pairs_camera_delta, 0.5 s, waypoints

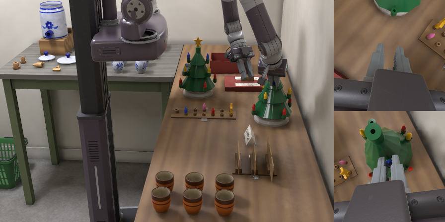R 397 -109 1682, 27 49 83, 92 14 -38, 11. L 339 -149 1917, 25 94 -22, -93 17 -32, 20. Base. Camera 805, -3 -90 -42

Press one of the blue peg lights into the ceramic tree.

R: position x=+0 y=+0 z=+0 rotation rx=+0.0 ry=+0.0 rz=-0.1 grip=+15 | L: position x=-1 y=+0 z=+0 | base forward=+0 left=+0 turn_left=+0.0
